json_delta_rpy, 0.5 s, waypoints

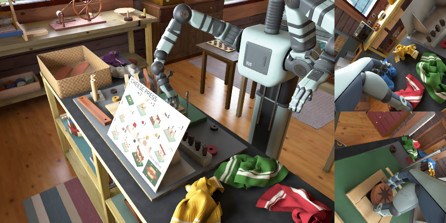R 455 -222 883, -1 -1 -100, -7 100 -1, 42, tips 14 7 105, 20 62 105, 5 61 105, -9 36 47. L 359 368 1155, 0 0 -100, -100 0 0, 81, tips 13 10 103, 18 -89 104, 3 -89 105, -11 -90 102. Base. Camera 1167 745 1633, -48 -68 -55, -82 58 0

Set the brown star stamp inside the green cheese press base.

{"right": {"position": {"x": 0.2, "y": -0.3, "z": -3.5}, "rotation": {"roll": 0.0, "pitch": -0.1, "yaw": 0.0}, "grip": 0.34, "thumb": {"thumb_x": 1.0, "thumb_y": 16.0, "thumb_z": -1.1}, "index": {"index_x": -0.8, "index_y": -8.1, "index_z": -2.0}, "middle": {"middle_x": -0.1, "middle_y": -7.1, "middle_z": -1.9}, "ring": {"ring_x": 0.0, "ring_y": 0.1, "ring_z": 0.0}}, "left": {"position": {"x": -0.1, "y": -0.2, "z": 0.1}, "rotation": {"roll": -0.1, "pitch": 0.0, "yaw": 0.0}}}
